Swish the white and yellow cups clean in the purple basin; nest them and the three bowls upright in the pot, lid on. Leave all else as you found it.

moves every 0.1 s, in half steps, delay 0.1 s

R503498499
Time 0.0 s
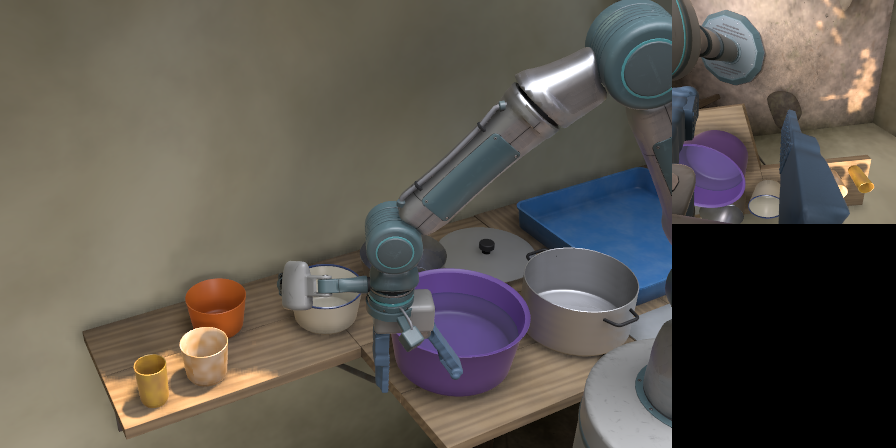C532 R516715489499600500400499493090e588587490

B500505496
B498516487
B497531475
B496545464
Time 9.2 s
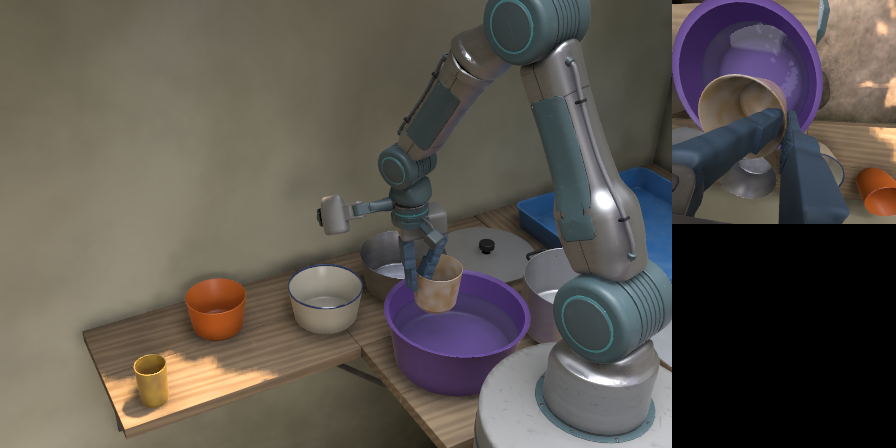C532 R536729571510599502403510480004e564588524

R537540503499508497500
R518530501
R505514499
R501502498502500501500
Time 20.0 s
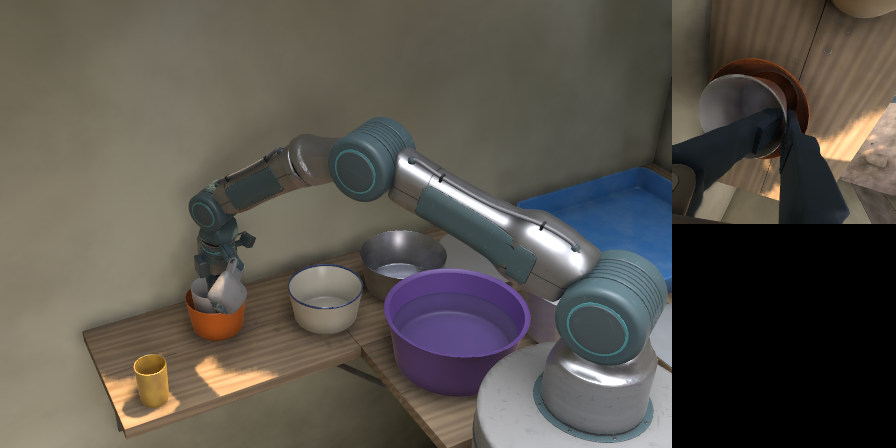C532 R440760592495599509548510413004e513648541

R502514497
R501504498
R502500497
hold
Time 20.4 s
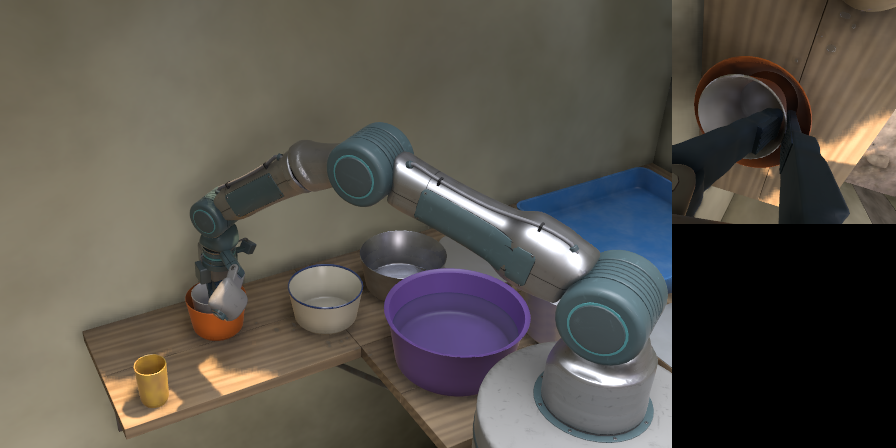C532 R440763592495599509547511413004e512651541

hold
hold
hold
hold
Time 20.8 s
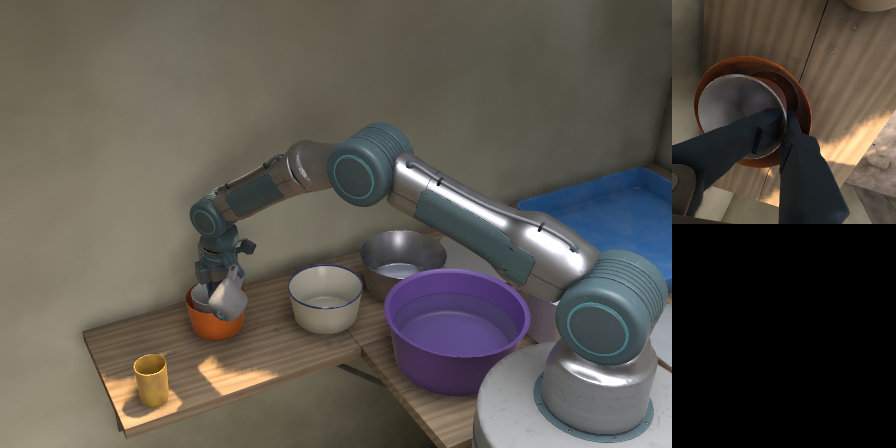C532 R440763592495599510547511413004e512651541

R504498498498500499517
hold
hold
hold
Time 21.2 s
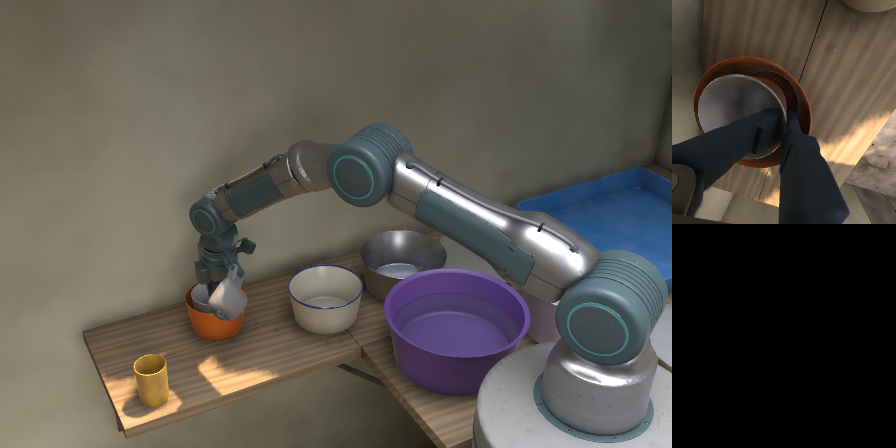C532 R440763592496599509548510413011e512651541

R501496498
hold
R501488498
R503468495
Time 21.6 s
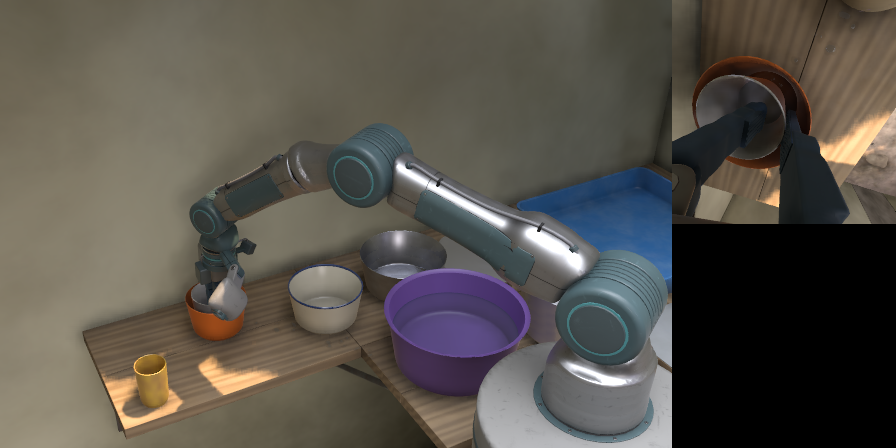C532 R440763592496600509548510413023e512651541

R504448493
R505438491
R499440481
R487450458500502500500
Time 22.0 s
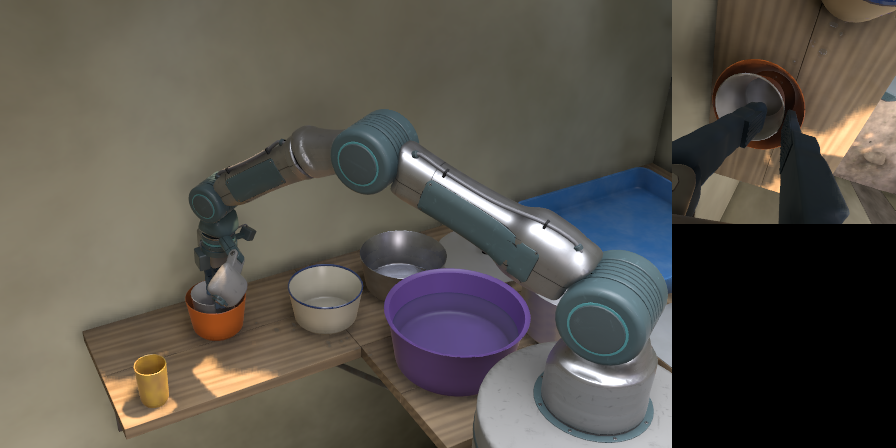C532 R440753591495599509547510413023e514645540

R473460430500506500500
R463468407498508499500
R458474396497508498500
R455478394497510498500
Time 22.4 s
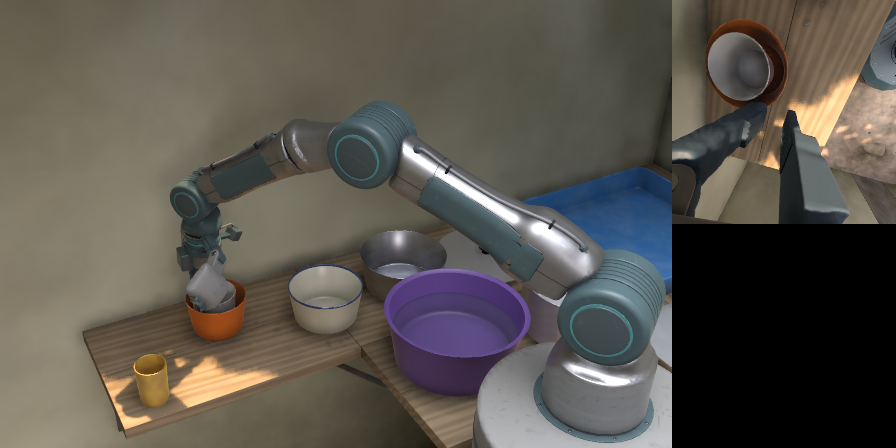C532 R434746576496600508544509411023e512638533

R455480394497512498500
R455482394497512498500
R458486396497510498500
R461492404497508501500
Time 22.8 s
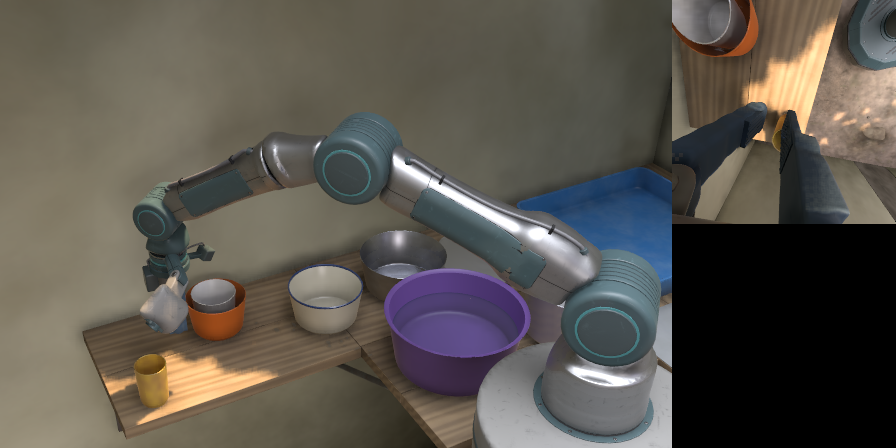C532 R424742554498600507536507407023e507638521

R466500418497506501500
R475510439497504501500
R485516462498504499500
R494508483
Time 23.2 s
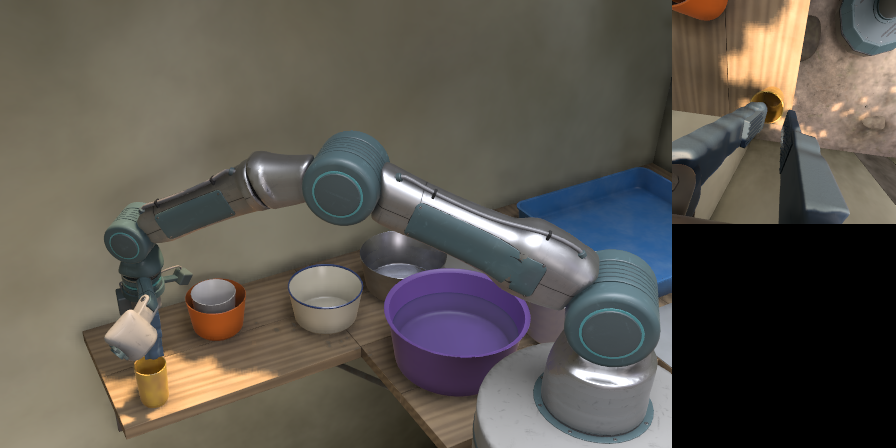C532 R417744538499600505532505405023e503641513

hold
R503496499
hold
hold
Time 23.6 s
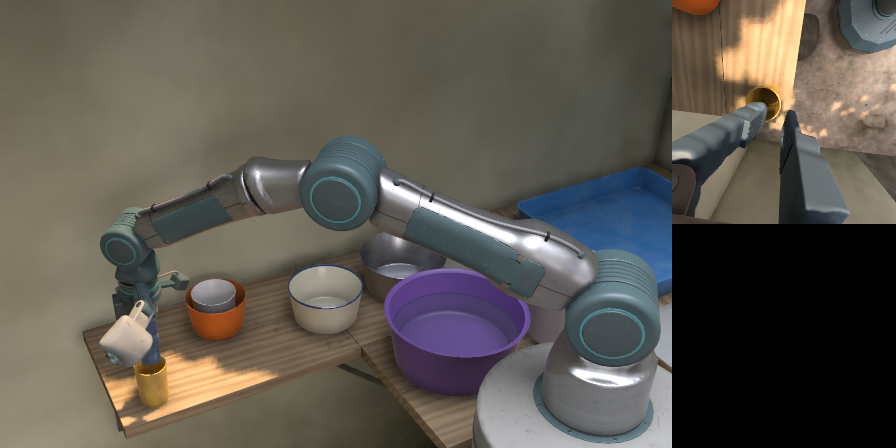C532 R416744537499600505531505405023e502643512

R503514502501490503500
R504530505501480503500
R504542505499476502500
R502546504500476500500
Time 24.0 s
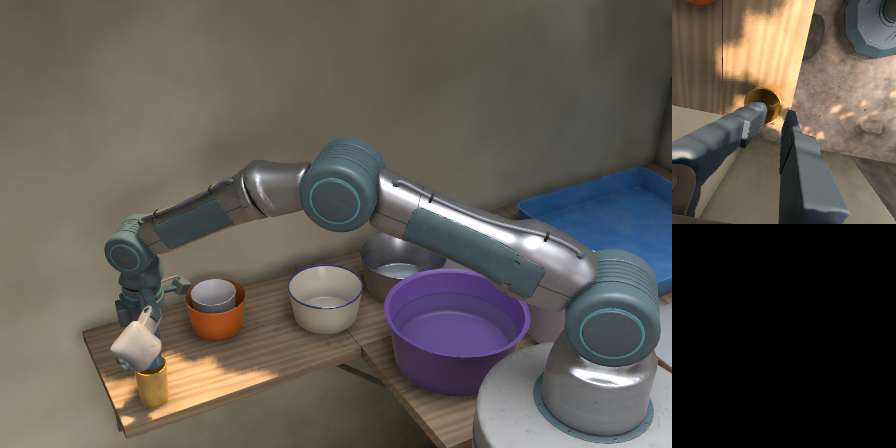C532 R416749538498600505540505408023e502643513

R502544501
R502540501502494501500
R502534501
R501528503
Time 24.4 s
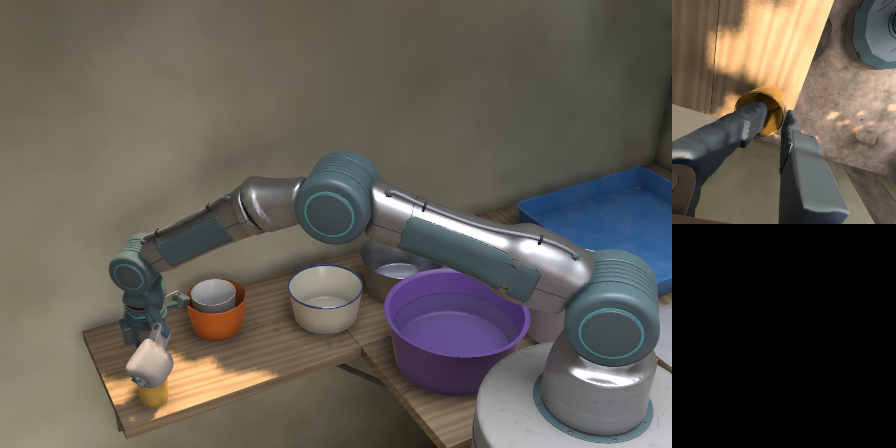C532 R416758539497600505548506413023e500649514

R499520502
R500514500
R503508499
hold
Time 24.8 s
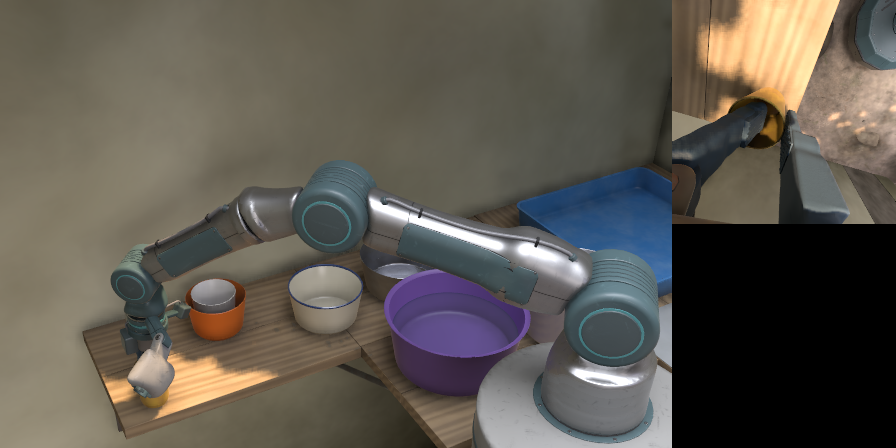C532 R416763539497600505548506413023e499653514

hold
hold
R501496498500500500477
hold
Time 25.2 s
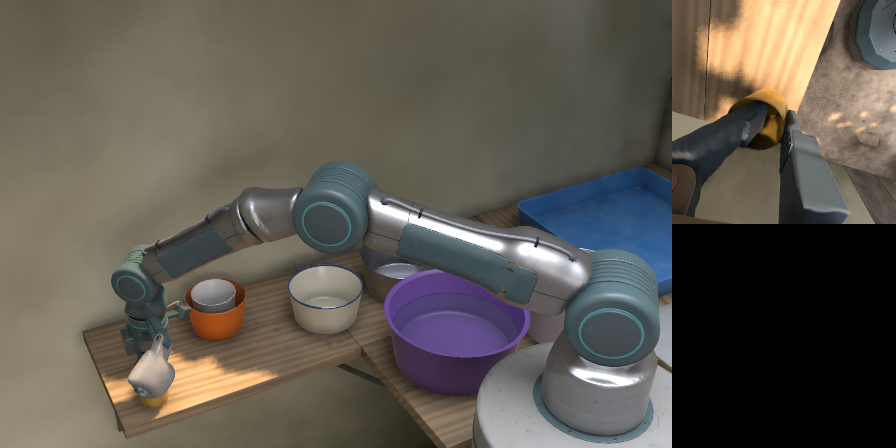C532 R416763540497600505548506413023e499653514

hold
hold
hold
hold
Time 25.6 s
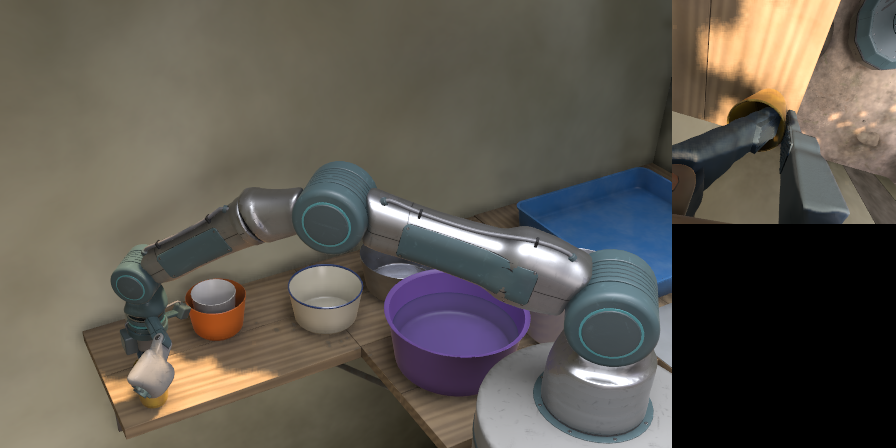C532 R416763540497600505548506413006e499654514

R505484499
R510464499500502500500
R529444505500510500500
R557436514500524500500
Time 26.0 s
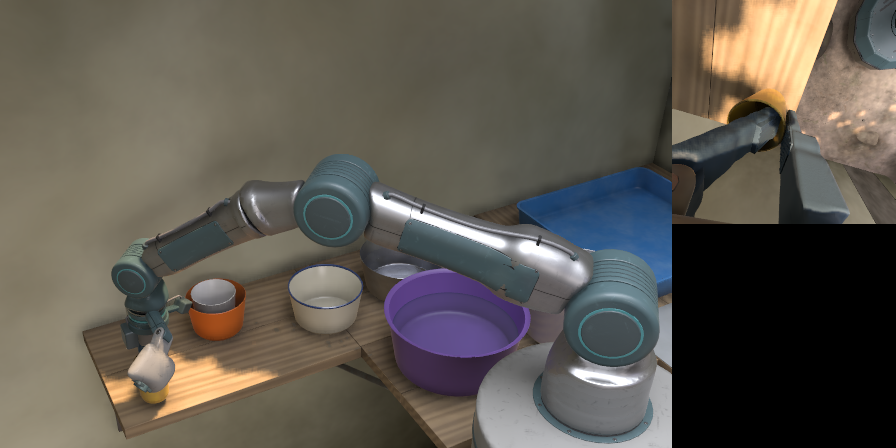C532 R417759540497600505547506412006e500651514

R578438521500534500500
R587448522498536499500
R587460522499538497500
R585466521499538497500
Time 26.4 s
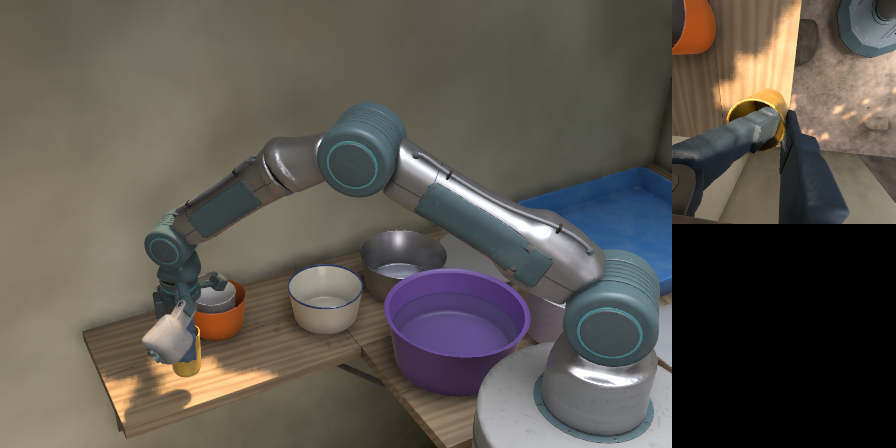C532 R433748544497600505525505403006e508632516

R583468520501538498500
R581470519501538498500
R579472520501538498500
R577476519499538497500
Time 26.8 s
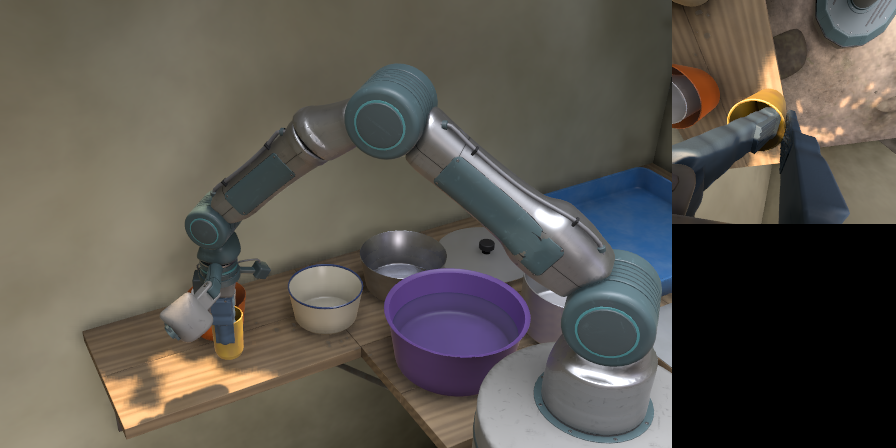C532 R450742549499600506497505400006e518618518

R575476518499538497500
R575476518501538498500
R573476517500538500500
R573478517500538500500
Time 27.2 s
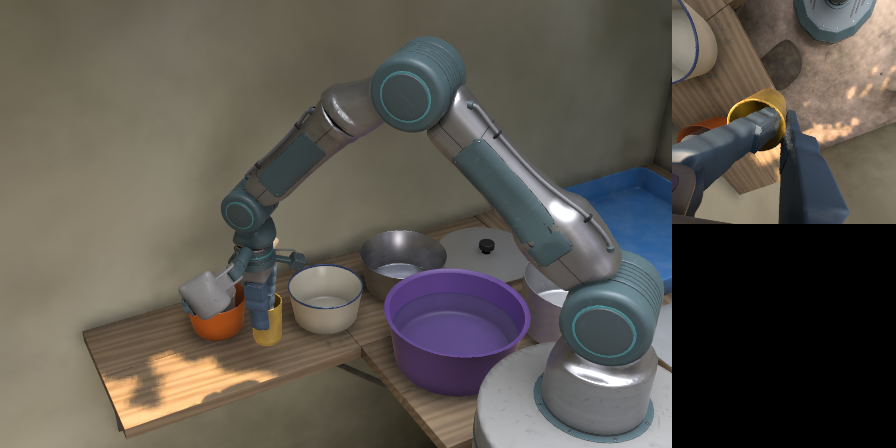C532 R466737553501600505469505405006e527609520

R572480518501538498500
R571480517501538498500
R571478517501538498500
R572478516501536498500
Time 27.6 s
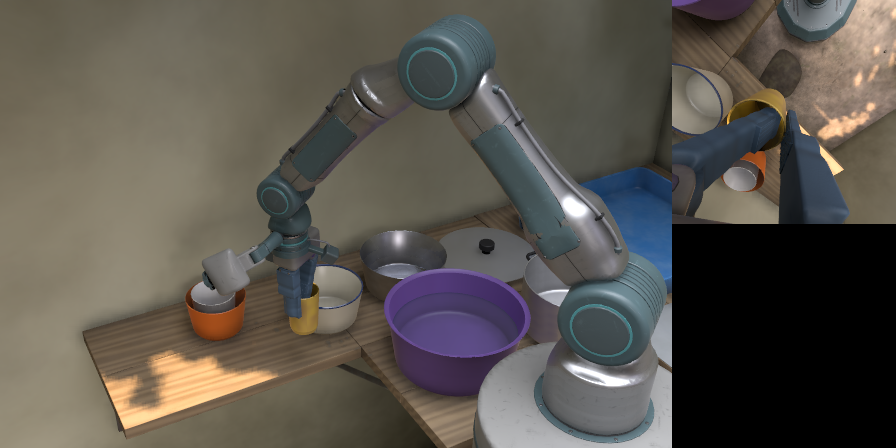C532 R480733558502600504444505417006e536602521

R573478517501536498500
R572478518499538497500
R571478517498538499500
R572480516500538500500
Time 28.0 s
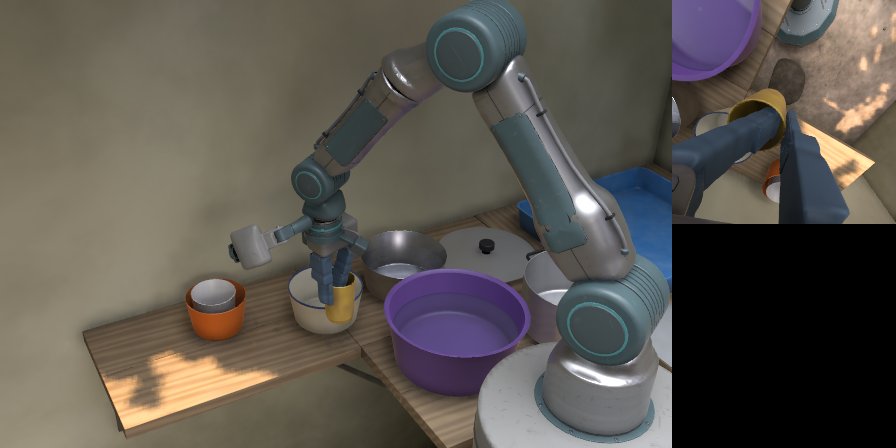C532 R495729562504600503423505436006e545596522

R573480517501538498500
R575482518501538498500
R577484519501538498500
R580484518501538498500
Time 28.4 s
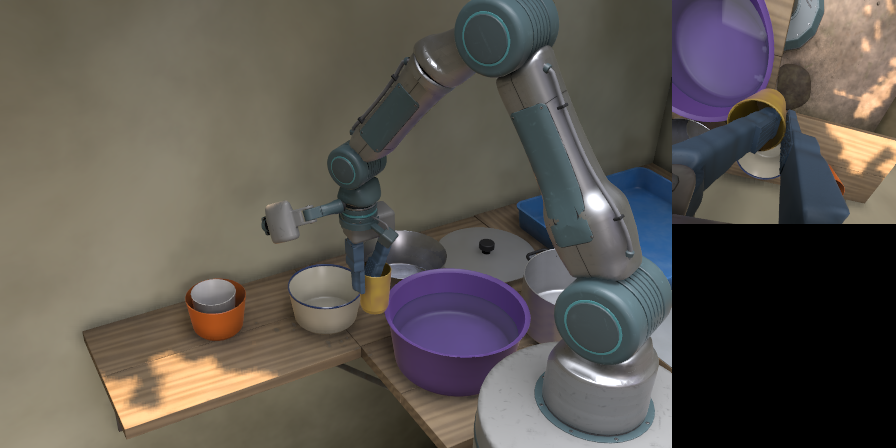C532 R511726566504600501409504460006e555591522

R581486519501536498500
R583490520501536498500
R585498521499538497500
R588504523499538497500
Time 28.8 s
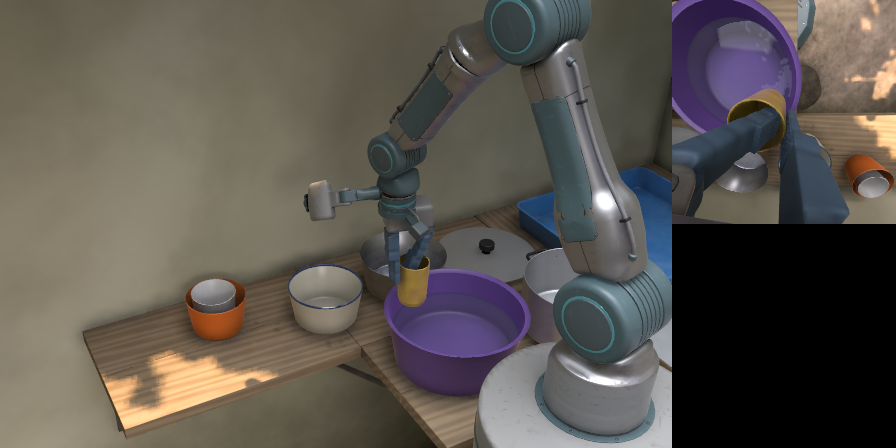C532 R528724570505600500401505486006e564588523

R585518521501536498500
R575534518501534498500
R554546510501528498500
R531548506501520498500
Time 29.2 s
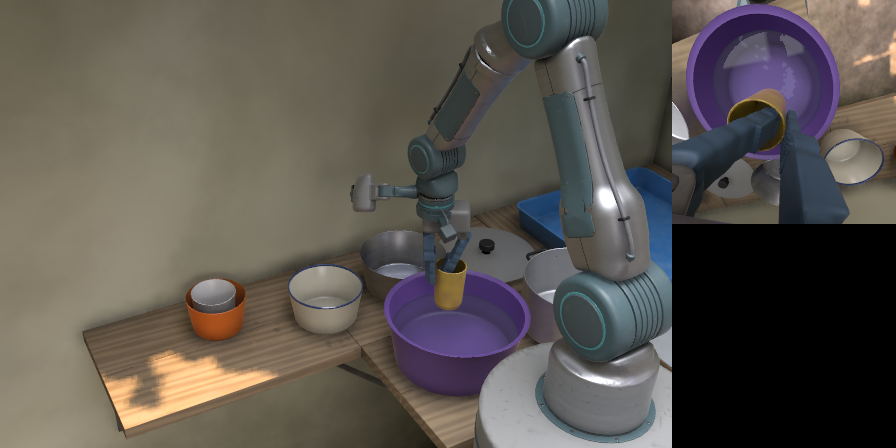C532 R544729575505600498401505513006e570588527

R513534501501512498500
R504514498
R502500497
hold
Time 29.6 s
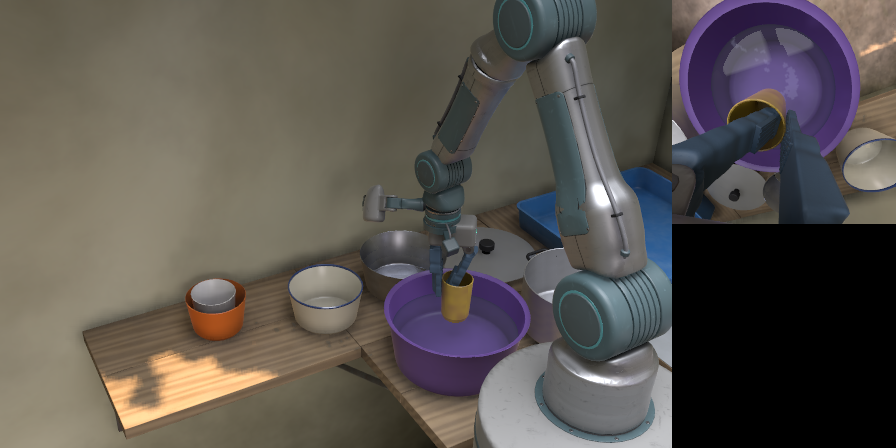C532 R547736576505600498402506520006e569591533

hold
R504522500
R505546503
R509566512503500499500
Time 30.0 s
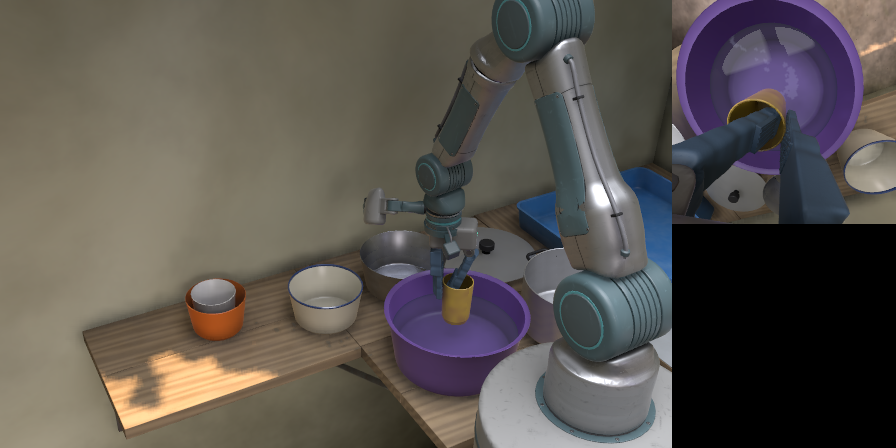C532 R547739576505600498402506520006e568592534

R508572523
R497570530
R479558529
R460540505
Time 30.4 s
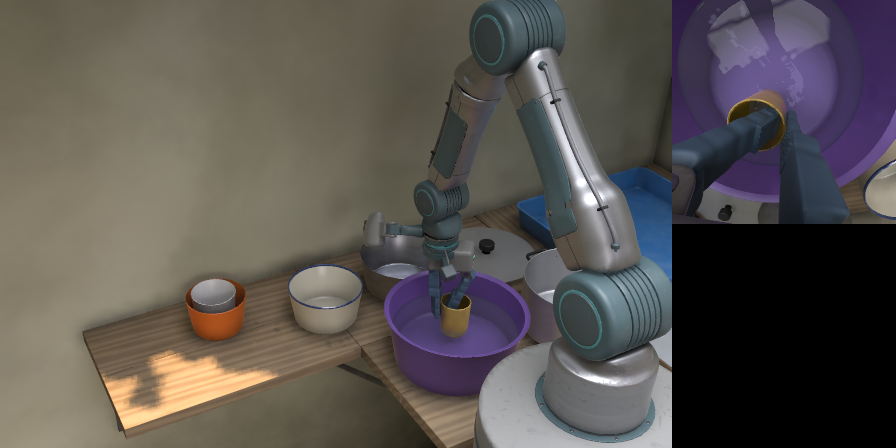C532 R547754581506600498402506520006e563601547

R454522476
R470508448
R497500434
R529498438
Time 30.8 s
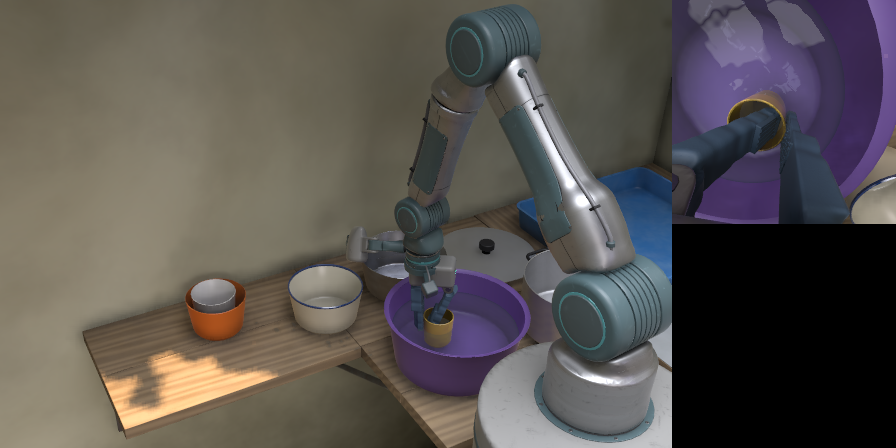C532 R539759575506600499402506520006e555606548

R553498452
R565498482
R566498513
R552500541
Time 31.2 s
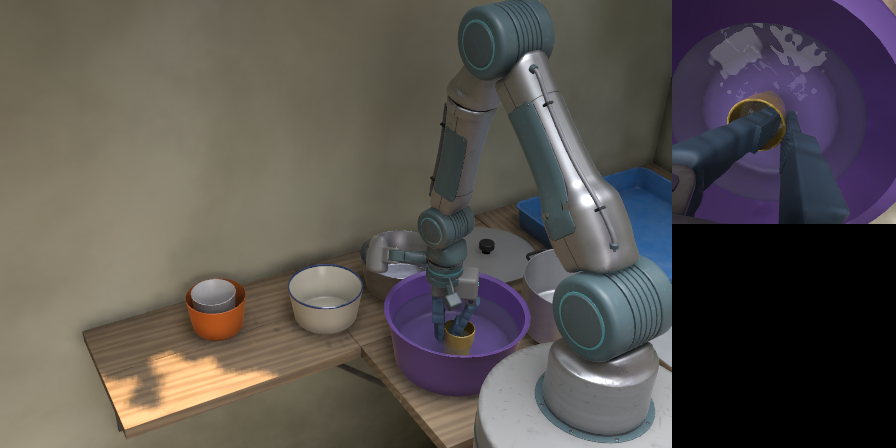C532 R550759569505600499402505520006e559603546

R528500560
R496498564
R465496556
R443498532
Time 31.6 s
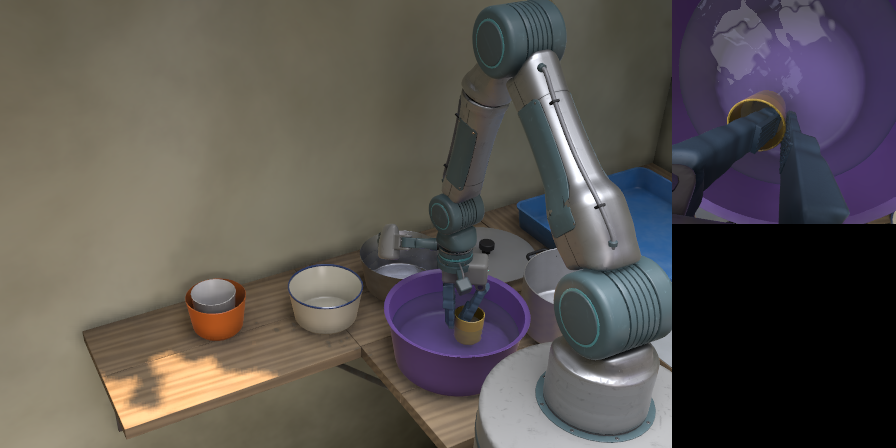C532 R553759581505600498402506520006e565605552

R433498505
R440498472
R458498448
R488498433
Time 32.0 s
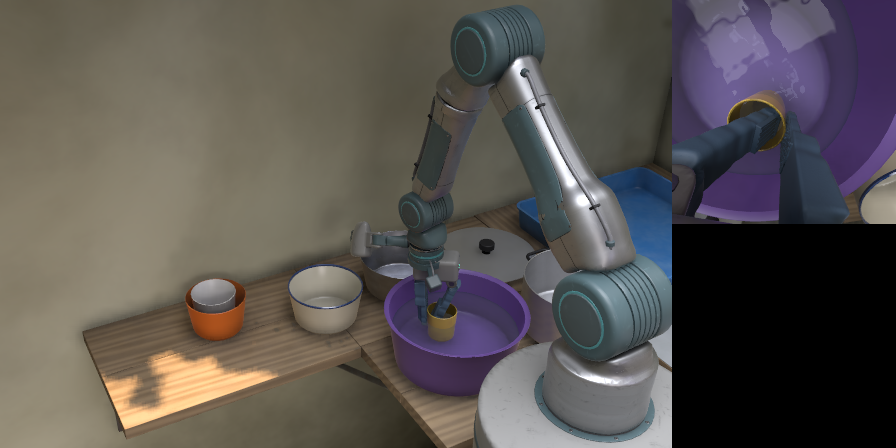C532 R541759580506600499402506520006e557607550

R516498431
R547498446
R565498471
R569498505
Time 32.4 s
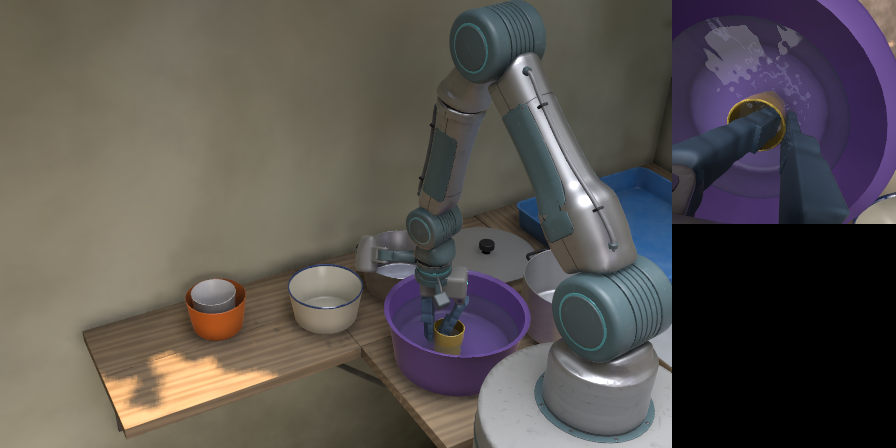C532 R545759568505600499402505520006e556604545

R560498532
R534498554
R507498564
R474498561
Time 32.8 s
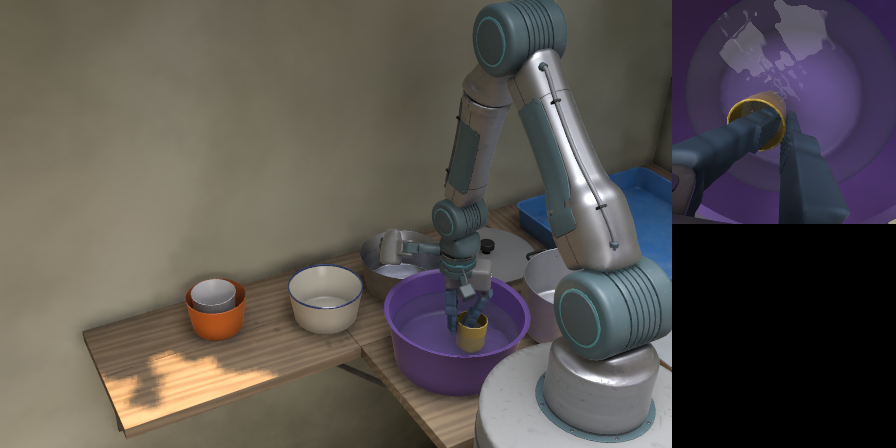C532 R555759576505600498402505520006e564603550

R449498545
R435498513
R436498484
R449490457
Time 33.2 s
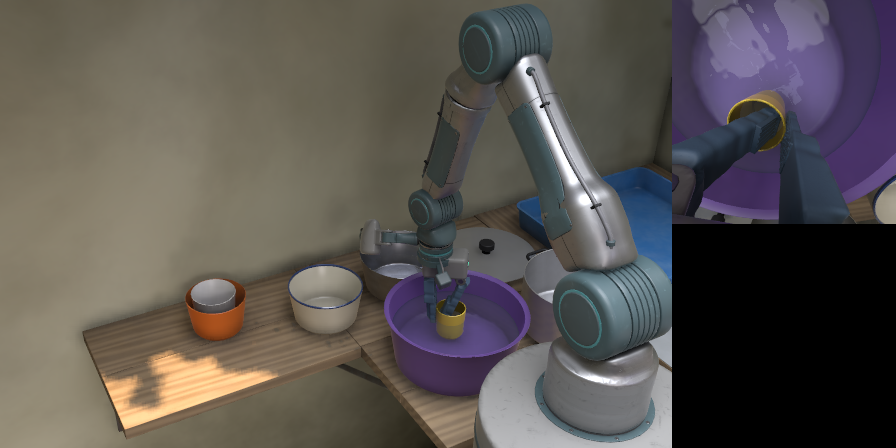C532 R544759583506600499402506520006e560607552

R465480445
R479456460
R488434481
R494418494
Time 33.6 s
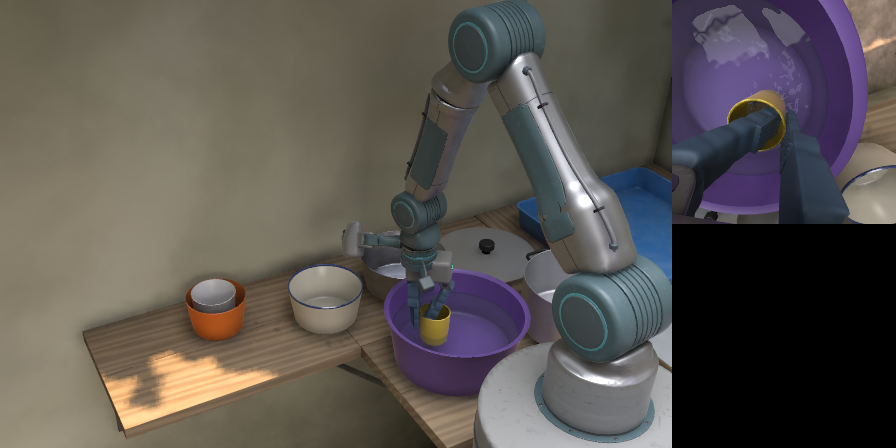C532 R537753575506600500402506520006e556603544

R499412497
R502412497
R501416498
R501432498
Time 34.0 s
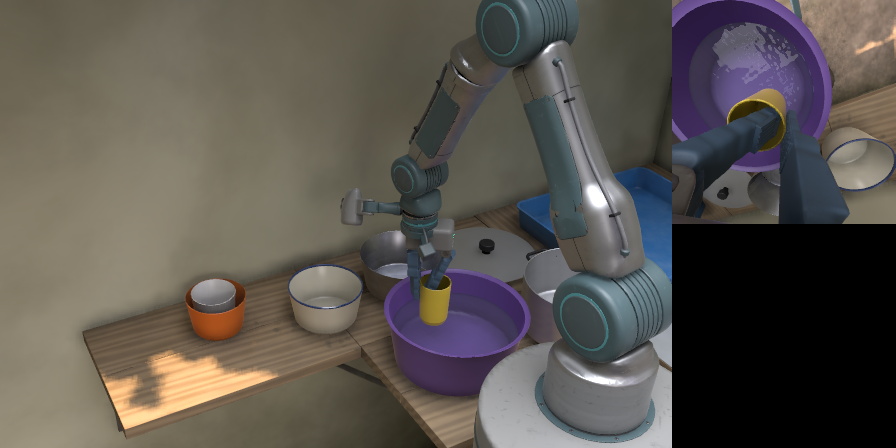C532 R537735575505600499402505520006e563593533

R501448498
R501472498
hold
R501498498
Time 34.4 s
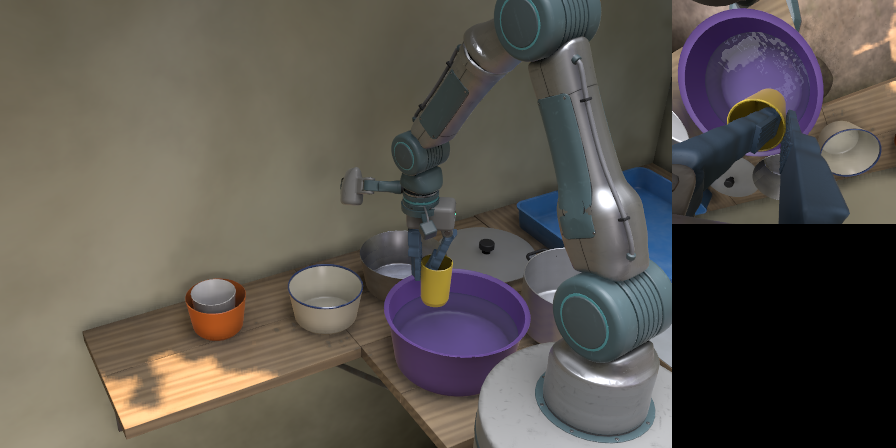C532 R537726575505600499402505520006e568588526

hold
hold
hold
hold
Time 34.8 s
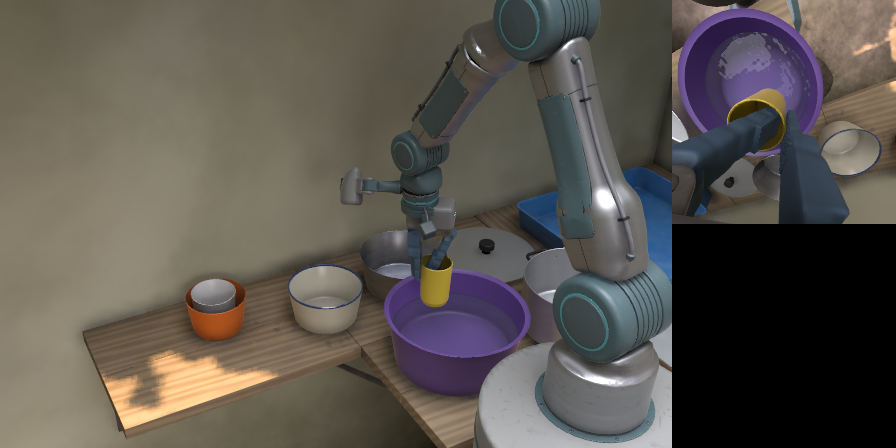C532 R536726575505600499402506520006e568588526

hold
hold
hold
hold
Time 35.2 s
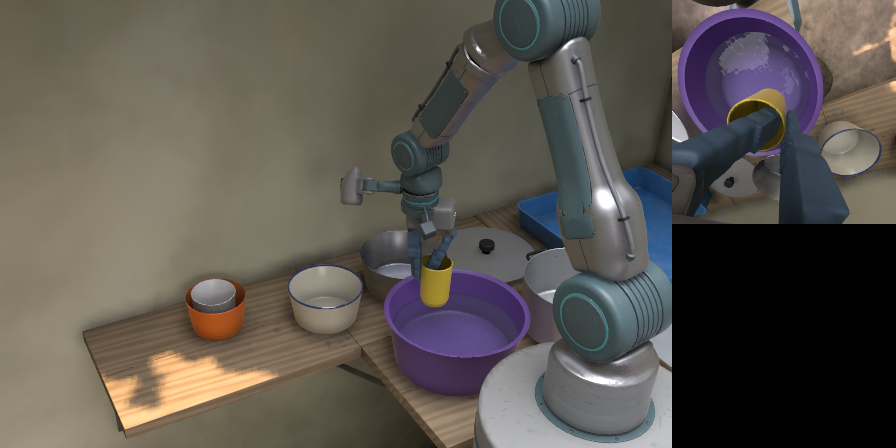C532 R536726575505600499402506520006e568588526

R480494502500494500500
R457490507500486500500
R438492511500474500500
R433498512502466501500
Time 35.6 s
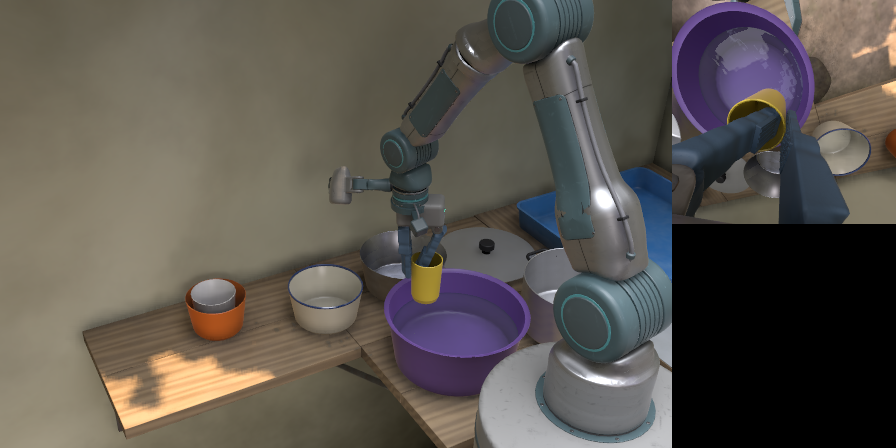C532 R530725576506600499401506513006e565589526

R435500513501462503500
R437502513499462502500
R442502513499462502500
R443502511501462503500
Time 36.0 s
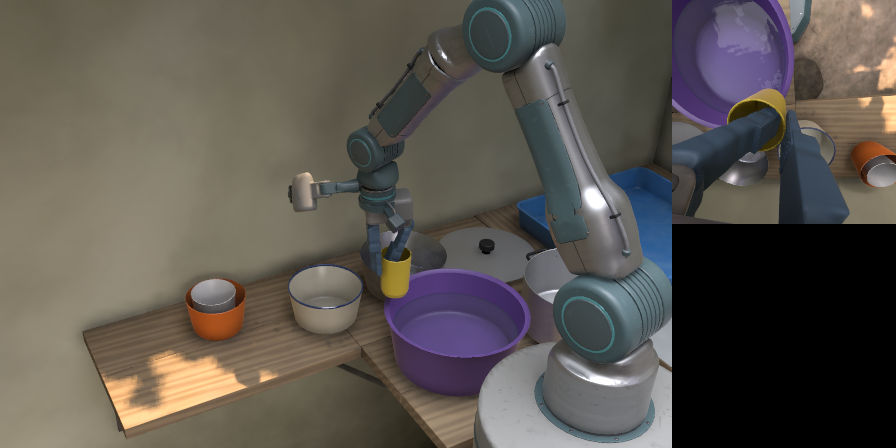C532 R516726579506600501401506486006e558593529

R447502509501462503500
R447502509502462501500
R448502510500462500500
R447502511499462502500
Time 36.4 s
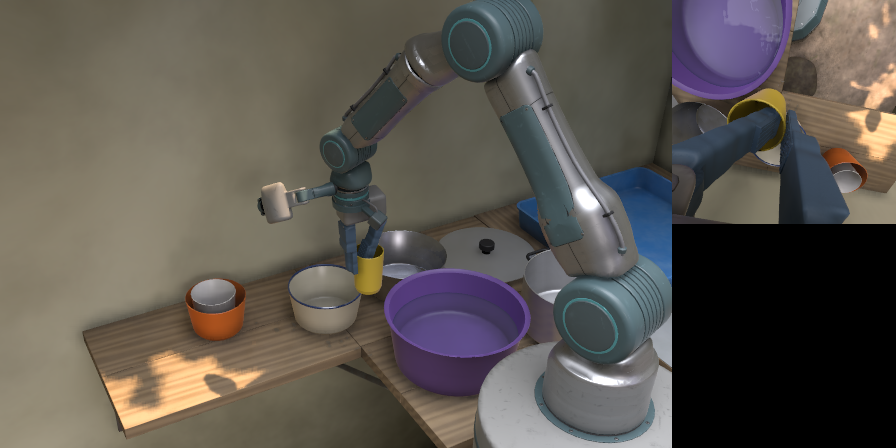C532 R504727582505600503409506458006e552597531

R448502510499462502500
R449502508502462501500
R449502508502462501500
R451504509499462502500
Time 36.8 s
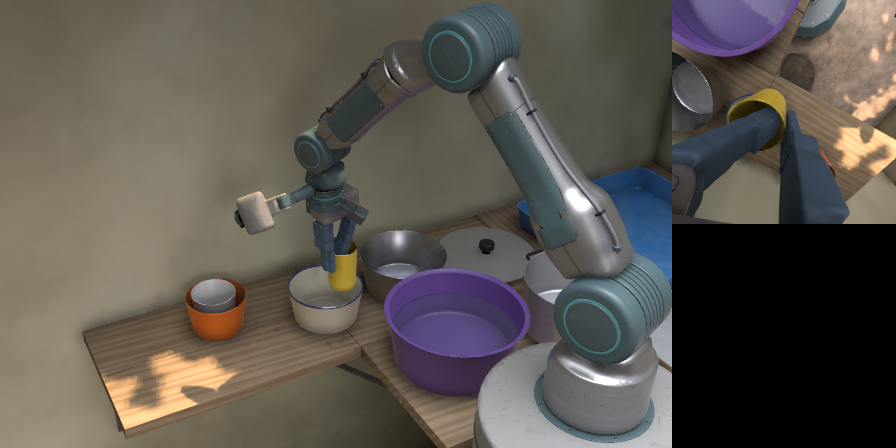C532 R493728584505600504425506435006e545601533

R450504511499462502500
R451504509500462500500
R451502509502462501500
R451502509501462503500
